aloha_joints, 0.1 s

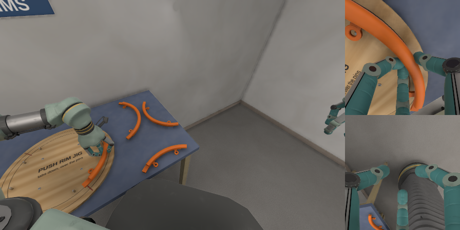R joints 119 56 -115 79 -112 113 -19, 521 -437 236, 0 0 -100, -100 -3 0, 46, tips 0 -32 147, 27 16 147, -27 16 147. L joints 65 84 -77 127 -128 97 -50, 326 407 50, -1 -2 -100, 45 -89 2, 9, tips 0 27 146, 5 -2 145, -5 -2 146. Torso joints 309. Base. Camera 105 21 569, 70 19 -69, 25 -97 0
[1.139, 1.469, -1.351, 2.210, -2.228, 1.697, -0.878, 0.06, 0.000, 0.027, 0.146, 0.005, -0.002, 0.145, -0.005, -0.002, 0.146, 2.075, 0.972, -2.004, 1.371, -1.954, 1.978, -0.333, 0.33, 0.000, -0.032, 0.147, 0.027, 0.016, 0.147, -0.027, 0.016, 0.147, 0.309, 0.000, 0.000, 0.000]

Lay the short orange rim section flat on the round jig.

[1.106, 1.519, -1.351, 2.194, -2.143, 1.554, -0.906, 0.21, 0.000, -0.003, 0.130, -0.027, 0.015, 0.114, 0.029, 0.017, 0.113, 2.075, 0.972, -2.004, 1.372, -1.955, 1.978, -0.332, 0.33, 0.000, -0.031, 0.146, 0.027, 0.016, 0.147, -0.027, 0.016, 0.147, 0.309, 0.000, 0.000, 0.000]
